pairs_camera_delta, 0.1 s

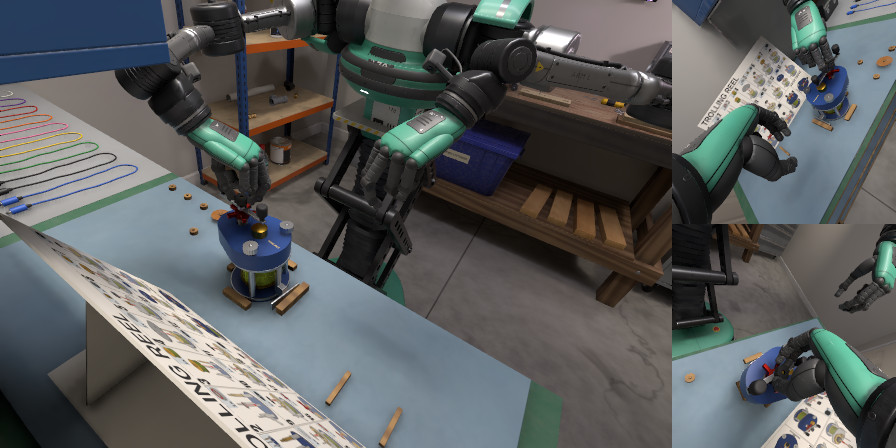R -162 -52 588, -9 79 60, 100 7 6, 19, tips 15 29 124, 24 63 125, 6 64 126, -10 41 66, -21 39 60. L 79 -43 508, -15 79 59, 89 -15 42, 33, tips 15 -23 124, 23 -71 126, 6 -71 125, -10 -40 66, -21 -39 60. Base. Camera 525, 12 -79 -60

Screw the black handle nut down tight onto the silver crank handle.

R: position x=-1 y=+2 z=+0 rotation rx=-2.3 ry=+15.4 rz=+12.1 grip=-17 thumb thumb_x=+0 thumb_y=+3 thumb_z=+0 index index_x=+0 index_y=-3 index_z=+0 middle middle_x=+0 middle_y=-1 middle_z=-1 ring ring_x=+0 ring_y=+0 ring_z=+0 little little_x=+0 little_y=+0 little_z=+0 | L: position x=+0 y=+0 z=+0 grip=+1 thumb thumb_x=+0 thumb_y=+0 thumb_z=+0 index index_x=+0 index_y=-1 index_z=+0 ring ring_x=+0 ring_y=+0 ring_z=+0 little little_x=+1 little_y=+0 little_z=+0 | base forward=+0 left=+0 turn_left=+0.0
